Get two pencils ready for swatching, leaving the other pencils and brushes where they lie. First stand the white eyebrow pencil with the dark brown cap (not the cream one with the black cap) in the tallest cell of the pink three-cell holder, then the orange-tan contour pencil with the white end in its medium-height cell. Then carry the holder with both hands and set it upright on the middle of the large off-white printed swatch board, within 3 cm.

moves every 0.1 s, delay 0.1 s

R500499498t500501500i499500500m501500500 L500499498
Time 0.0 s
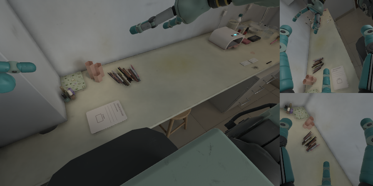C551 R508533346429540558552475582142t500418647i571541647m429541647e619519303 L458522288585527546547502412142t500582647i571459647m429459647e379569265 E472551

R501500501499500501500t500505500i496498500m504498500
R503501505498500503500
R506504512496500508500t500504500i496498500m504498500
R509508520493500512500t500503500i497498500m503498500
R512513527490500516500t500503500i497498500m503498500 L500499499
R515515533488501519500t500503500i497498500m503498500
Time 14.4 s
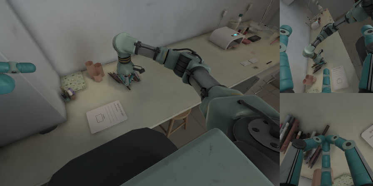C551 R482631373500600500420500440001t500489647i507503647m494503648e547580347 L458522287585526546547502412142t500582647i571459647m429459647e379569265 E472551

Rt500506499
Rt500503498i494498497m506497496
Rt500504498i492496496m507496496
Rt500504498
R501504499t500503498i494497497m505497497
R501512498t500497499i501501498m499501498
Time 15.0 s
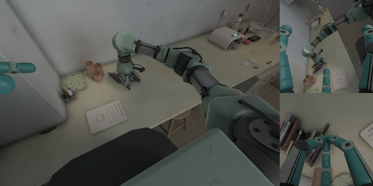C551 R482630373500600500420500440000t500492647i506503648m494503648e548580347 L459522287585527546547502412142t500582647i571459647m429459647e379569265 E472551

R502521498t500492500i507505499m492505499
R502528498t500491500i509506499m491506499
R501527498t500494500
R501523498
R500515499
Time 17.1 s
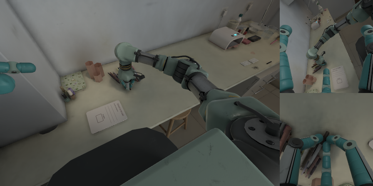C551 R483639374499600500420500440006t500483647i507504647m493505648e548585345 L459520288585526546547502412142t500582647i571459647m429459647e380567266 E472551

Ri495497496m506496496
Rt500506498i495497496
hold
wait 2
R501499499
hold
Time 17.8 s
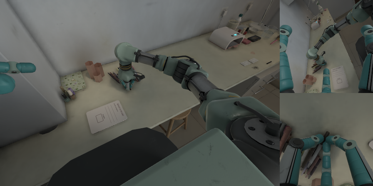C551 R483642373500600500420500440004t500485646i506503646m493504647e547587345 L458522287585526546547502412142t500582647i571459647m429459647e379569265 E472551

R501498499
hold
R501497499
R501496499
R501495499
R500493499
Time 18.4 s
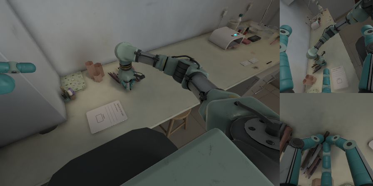C551 R483642373500600500420500440004t500485646i506503646m494504647e548587345 L458522287585527546547502412142t500582647i571459647m429459647e379569265 E472551

R500491499
R500487499
R501484499
R501481499
R501479499
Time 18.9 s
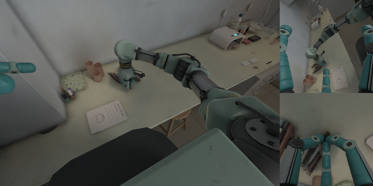C551 R483638373500600500420500440003t500485646i506503646m494504647e548585346 L458522287585527546547502412142t500582647i571459647m429459647e379569265 E472551

R500479500
R500481499
R500486499
R501490499
hold
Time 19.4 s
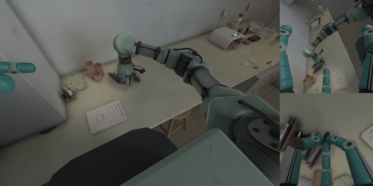C551 R483631373500600500420500440003t500486646i506503646m494504647e548580347 L458522287585526546547502412142t500582647i571459647m429459647e379569265 E472551

hold
hold
R500498499
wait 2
R498497499499502501500
R496494500498504503500
R491490501496508506500
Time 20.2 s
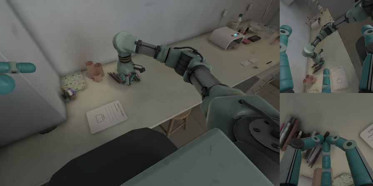C551 R483630373500600500420500440003t500486646i506503646m494504647e548579347 L459522287585527546547502412142t500582647i571459647m429459647e379569265 E472551

R487486502494512509500
R484483502492515512500
R481481502491518514500
R480480503491519514500
R480479503490520515500
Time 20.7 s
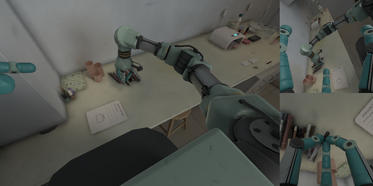C551 R477626374487599493412485454003t500486646i506503646m494504647e548578348 L459522287585527546547502412142t500582647i571459647m429459647e379569265 E472551

R479479503490520515500
R479479502490520515500e498504499
R479479502490520515500e498507498
R479479502490520515500
R479479502490520515500
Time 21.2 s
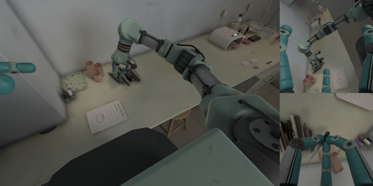C551 R468618375465593486409463482003t500486646i506503646m494504647e548578348 L459522287585527546547502412142t500582647i571459647m429459647e379569265 E472551

R479480502490520515500
R479480502491520515500
R480479502491520515500
R480479502490519515500
R481480503489519515500
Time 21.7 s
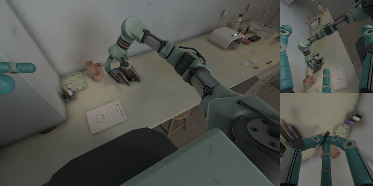C551 R459610376444582487417445512003t500486646i506503646m494504647e549581347 L459522287585527546547502412142t500582647i571459647m429459647e379569265 E472551

R481481504488519515500
R482481505487518514500
R483481506487518514500
R484481507486517514500
R484481508486517515500
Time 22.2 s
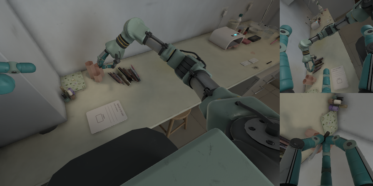C551 R451603378427568491435435541003t500486646i506503646m494503647e550585345 L459522287585527546547502412142t500582647i571459647m429459647e379569265 E472551

R484482508486517515500
R484482508486518515500
R484481507486518514500
R484482507485517514500
R484481507485517514500
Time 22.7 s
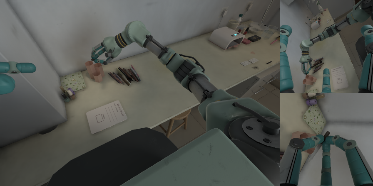C551 R445596382414551499461436566003t500486646i506503646m494503647e549589344 L459522287585527546547502412142t500582647i571459647m429459647e379569265 E472551

R484484508485516515500
R485486509485516515500
R486489511484515515500
R487492512483515514500
R488493513482514514500
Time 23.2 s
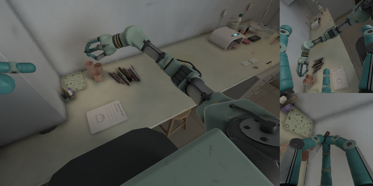C551 R438590386407535510489446584003t500486646i506503646m494503647e547594342 L459522287585527546547502412142t500582647i571459647m429459647e379569265 E472551

R488494513482514514500
R488495513482513515500
R488495514482513515500
R488495514482513515500
R488495513482513514500
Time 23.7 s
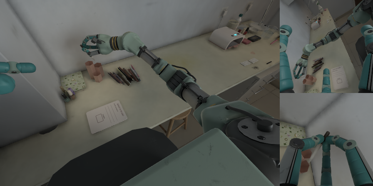C551 R433587392404520520513469594003t500486646i506503646m494503647e542599339 L459522287585527546547502412142t500582647i571459647m429459647e379569265 E472551

R489495512483513514500
R490495511485512513500
R492496508488510510500
R494496506491507507500
R497497503495504504500
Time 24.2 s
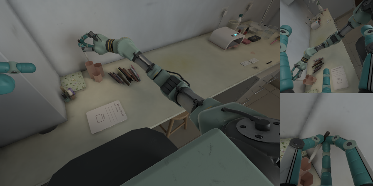C551 R429584399406509533533494594003t500486646i506503646m494503647e536601336 L459520288585526546547502412142t500582647i571459647m429459647e380567266 E472551

hold
R500498500499501501500i495498498
hold
hold
Rm506497497
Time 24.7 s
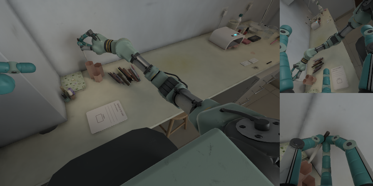C551 R428583400407507536536500593003t500486646i506503646m494504647e535601336 L459520288585526546547502412142t500582647i571459647m429459647e380567266 E472551

R501498498
R501502498
R502508498
R503517498
R503526498
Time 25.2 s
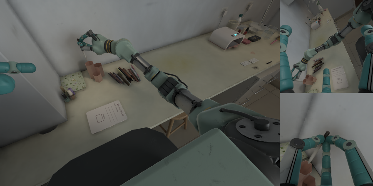C551 R428584400407507536536500593002t500487646i506503646m494503647e535602335 L459520288585526546547502412142t500582647i571459647m429459647e380567266 E472551

R504533498
R505536499
R506538499
R507538499
R507534499500501500500
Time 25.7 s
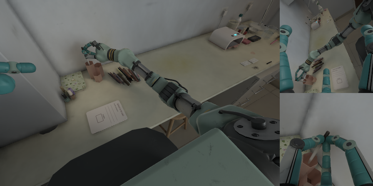C551 R430597400407507536536500593002t500487646i506503646m494503647e536607332 L459520288585526546547502412142t500582647i571459647m429459647e380567266 E472551

R506529499
R505521499
R503513498
R502506499
hold
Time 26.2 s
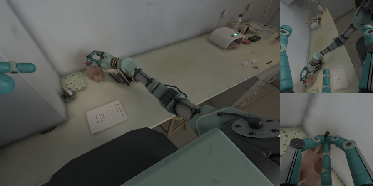C551 R432608400407507537537500593002t500487646i506503646m494503647e536611328 L459520288585526546547502412142t500582647i571459647m429459647e380567266 E472551

hold
hold
hold
R503497497t500501500i497499499m503498499
R506495496t500499500i499500500m501500500
R512492494t500498500i501501500m499501500
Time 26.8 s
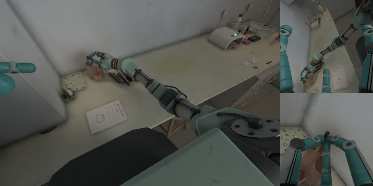C551 R432609400407507537537500593002t500487646i506503646m494504647e536612328 L459520288585526546547502412142t500582647i571459647m429459647e380567266 E472551

R516487493t500497500i502502500m498502500
R521481492501499500500t500497500i506504499m494503499
R522475491502498499500t500500501i506504500m494503499
R522474492504496496500
R520477493507493494500
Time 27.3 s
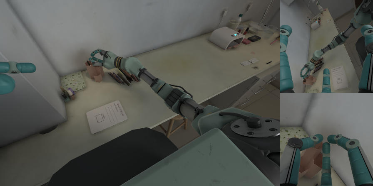C551 R438604398407507537537499593012t500484646i511506646m489506646e543612329 L459520288585526546547502412142t500582647i571459647m429459647e380567266 E472551

R518485496511490491500
R516493499514487488500
R515499500515486487500
R514502501516485486500
R513503500516484486500
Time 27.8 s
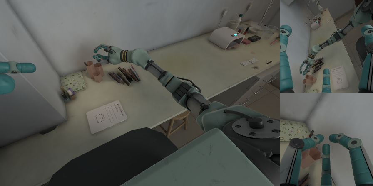C551 R443602396404515526523482596015t500485647i514508647m487507646e550608333 L458522287585526546547502412142t500582647i571459647m429459647e379569265 E472551

R513503500517484485500
R513503500517484485500
R513503501517485485500
R513504501516485486500
R513504501516485486500
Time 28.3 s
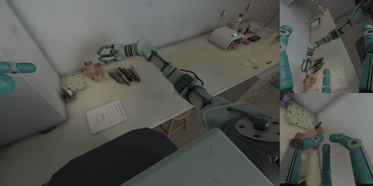C551 R448604396405529510497459591015t500485647i514508647m487507646e551600338 L459522287585527546547502412142t500582647i571459647m429459647e379569265 E472551

R513504500516485485500
R513504500516485485500
R514503500516485485500
R515504501517484485500
R515505501517484486500
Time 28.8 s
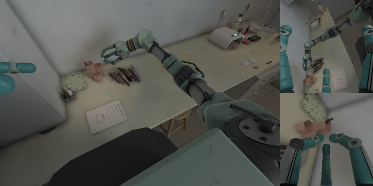C551 R453607396411546500471444577015t500485647i514508647m487507646e550593342 L459522287585527546547502412142t500582647i571459647m429459647e379569265 E472551

R515505501517484486500
R515505501516485486500
R515505501516485485500
R515505500516485485500
R515505500517484485500
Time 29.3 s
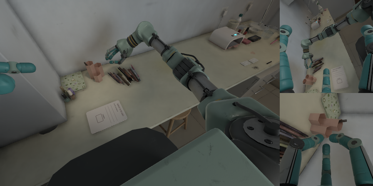C551 R460610397422563495445437555015t500485647i514508647m487507646e548586345 L459522287585527546547502412142t500582647i571459647m429459647e379569265 E472551

R515505500517484486500
R515505500517484486500
R515506500516485486500
R514506500516485485500
R514506500516485485500
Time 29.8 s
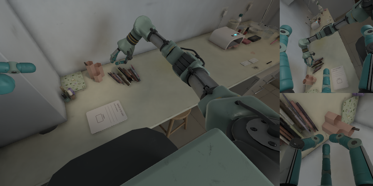C551 R466613397437578495424440527015t500485647i514508647m487507646e547581347 L459522287585527546547502412142t500582647i571459647m429459647e379569265 E472551

R514506500516484485500
R514505500516484486500
R514505500517484486500
R514505499517484486500
R514506499517485486500
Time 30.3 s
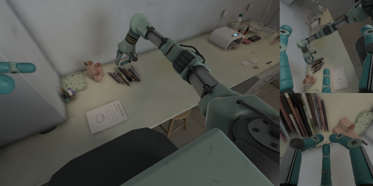C551 R472616398454589502411454498015t500485647i514508647m487507646e547579347 L459522287585527546547502412142t500582647i571459647m429459647e379569265 E472551

R515506499516485486500
R515506499516485486500
R515507499516484485500
R514507499516484485500
R514506499516484486500
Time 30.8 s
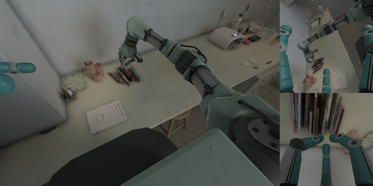C551 R478619399470594515408475470015t500485647i514508647m487507646e550579347 L459522287585527546547502412142t500582647i571459647m429459647e379569265 E472551

R514506499516485486500
R514506499515485487500
R513505499514487488500
R510504499511489490500
R507503499509492493500
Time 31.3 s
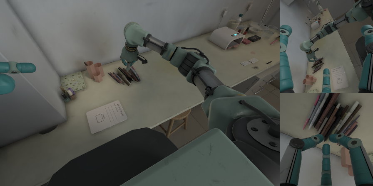C551 R483622399483594530414500449015t500485647i514508647m487507646e553581346 L459522287585527546547502412142t500582647i571459647m429459647e379569265 E472551

hold
R503500499503498498500
hold
hold
hold
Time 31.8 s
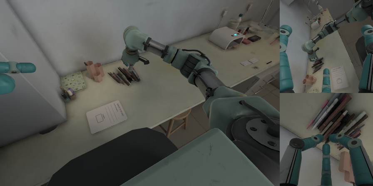C551 R485624399487592536418510444015t500485647i514508647m487507646e555582346 L459522287585527546547502412142t500582647i571459647m429459647e379569265 E472551

R495502507t500505500i496498500m503499500
R488507516t500506500m504498500
R478513530t500506500i496498500
R471518539t500506500i495497500m504498500
R468520543t500506500m504498500
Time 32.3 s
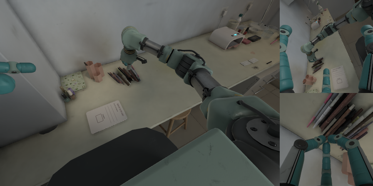C551 R481626405487592536418510444005t500491647i510506647m490506646e550583346 L458522287585527546547502412142t500582647i571459647m429459647e379569265 E472551

R469521541i495497500
R475521533i495497499m504497500
R483522523t500503498i497498498m501499499
R492520511t500506497i494496496m505496497
R499516501i494496496
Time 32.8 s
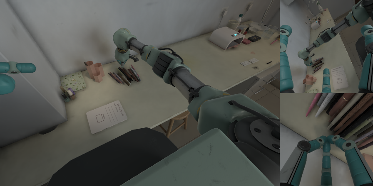C551 R472633420487593535418510444000t500494648i507505648m492505647e528577345 L459520288585527546547502412142t500582647i571459647m429459647e380567266 E472551

R506510493m505497497
R509505486501500500500
R513501482
R514499480
R514499479t500504498
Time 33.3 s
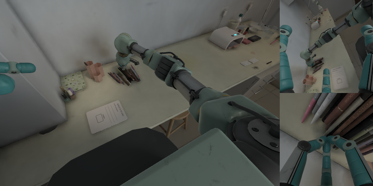C551 R473639417487592537418511444000t500494647i507505647m493505647e529583344 L459522287585526546547502412142t500582647i571459647m429459647e379569265 E472551

R514499479t500504497
R513497481
R512493483i495497497
R511487484498500499500
R511482482496500498500
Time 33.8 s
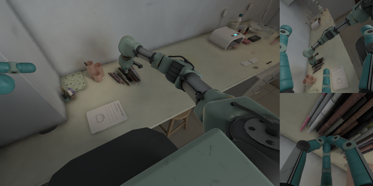C551 R478638410487592537418511444000t500494647i507505647m493505646e541588344 L459522287585526546547502412142t500582647i571459647m429459647e379569265 E472551

R514482477490500496500
R517486469485501495500
R521492464480501493500t500504498
R523496460477501492500
R522498462478501492500
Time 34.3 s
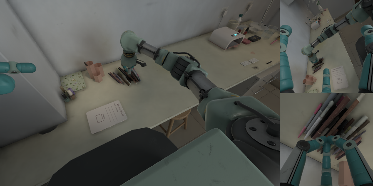C551 R484634399492597521418506443000t500494647i507505647m493505646e546585346 L459522287585526546547502412142t500582647i571459647m429459647e379569265 E472551

R519498468481501493500
R513498477486501495500
hold
hold
R501498497i495498497
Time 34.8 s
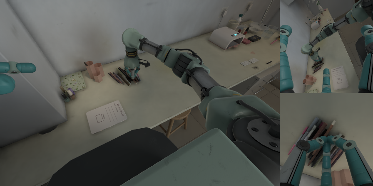C551 R490634388500600501418500443000t500494647i507505647m493505646e547582347 L459522287585527546547502412142t500582647i571459647m429459647e379569265 E472551

hold
hold
R504500493t500503498i496498498m504498498
R507503487t500499499i500500499m501500499
R512507480t500491500i506504500m495503500
R514512477t500488500i509506500m492504500
